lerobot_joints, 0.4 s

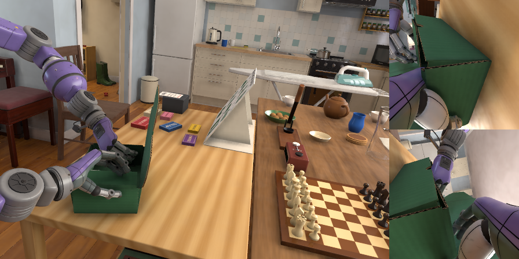R joints 34 47 -40 109 -20 -3 19, 518 -117 858, 82 13 -56, 21 84 50, 41, tips 13 16 124, 21 72 125, 4 72 125, -12 67 122. L joints 91 45 -103 95 6 -9 -4, 568 85 812, 80 -5 -60, 12 99 8, 3, tips 13 -37 123, 21 -55 123, 4 -55 124, -13 -55 121. Torso joints 436. Base. Camera 472 -699 1230, 33 87 -36, 94 -32 11
{"right_j1.pos": 33.8, "right_j2.pos": 47.1, "right_j3.pos": -39.8, "right_j4.pos": 108.8, "right_j5.pos": -19.8, "right_j6.pos": -3.2, "right_j7.pos": 19.3, "right_grip.pos": 43, "right_thumb_x.pos": 13.4, "right_thumb_y.pos": 16.0, "right_thumb_z.pos": 124.2, "right_index_x.pos": 20.7, "right_index_y.pos": 71.6, "right_index_z.pos": 125.5, "right_middle_x.pos": 4.3, "right_middle_y.pos": 72.2, "right_middle_z.pos": 125.0, "right_ring_x.pos": -12.5, "right_ring_y.pos": 67.0, "right_ring_z.pos": 121.9, "left_j1.pos": 90.9, "left_j2.pos": 44.9, "left_j3.pos": -103.4, "left_j4.pos": 95.1, "left_j5.pos": 6.4, "left_j6.pos": -9.1, "left_j7.pos": -3.7, "left_grip.pos": 4, "left_thumb_x.pos": 12.8, "left_thumb_y.pos": -36.8, "left_thumb_z.pos": 123.3, "left_index_x.pos": 20.9, "left_index_y.pos": -55.4, "left_index_z.pos": 123.5, "left_middle_x.pos": 3.5, "left_middle_y.pos": -55.2, "left_middle_z.pos": 124.2, "left_ring_x.pos": -12.5, "left_ring_y.pos": -55.2, "left_ring_z.pos": 121.5, "t1.pos": 436.0, "forward.pos": 0.0, "left.pos": 0.0, "turn_left.pos": 0.0}

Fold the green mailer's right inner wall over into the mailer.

{"right_j1.pos": 40.5, "right_j2.pos": 49.9, "right_j3.pos": -48.1, "right_j4.pos": 110.0, "right_j5.pos": -18.4, "right_j6.pos": -8.8, "right_j7.pos": 18.4, "right_grip.pos": 14, "right_thumb_x.pos": 17.2, "right_thumb_y.pos": 40.5, "right_thumb_z.pos": 118.7, "right_index_x.pos": 20.7, "right_index_y.pos": 61.0, "right_index_z.pos": 122.5, "right_middle_x.pos": 4.3, "right_middle_y.pos": 66.5, "right_middle_z.pos": 123.5, "right_ring_x.pos": -12.5, "right_ring_y.pos": 66.9, "right_ring_z.pos": 121.9, "left_j1.pos": 88.2, "left_j2.pos": 44.8, "left_j3.pos": -101.0, "left_j4.pos": 93.9, "left_j5.pos": 4.5, "left_j6.pos": -7.6, "left_j7.pos": -4.1, "left_grip.pos": 0, "left_thumb_x.pos": 18.7, "left_thumb_y.pos": -69.1, "left_thumb_z.pos": 107.0, "left_index_x.pos": 20.2, "left_index_y.pos": -44.4, "left_index_z.pos": 119.0, "left_middle_x.pos": 4.6, "left_middle_y.pos": -46.9, "left_middle_z.pos": 120.2, "left_ring_x.pos": -11.6, "left_ring_y.pos": -51.6, "left_ring_z.pos": 120.2, "t1.pos": 435.6, "forward.pos": 0.0, "left.pos": 0.1, "turn_left.pos": 0.0}
